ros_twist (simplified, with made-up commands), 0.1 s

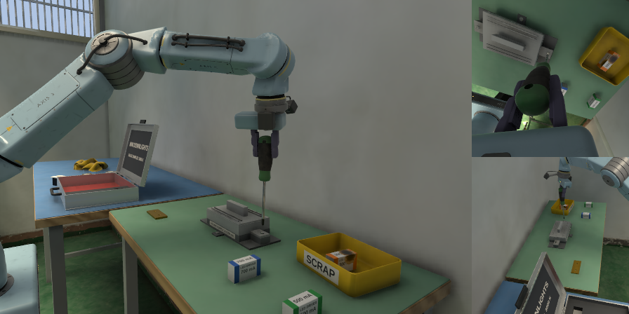R 625 -235 213, 17 12 -98, 54 -84 -1, 31. Base. Camera 192 -733 278, 56 82 -12, 83 -56 1

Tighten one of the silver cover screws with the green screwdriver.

twist: {linear: {x: 0.024, y: 0.027, z: 0.001}, angular: {x: 0.01, y: 0.04, z: 2.01}}
gripper: {position: 0.022}
cmd_vel: {linear: {x: 0.000, y: 0.000}, angular: {z: 0.00}}
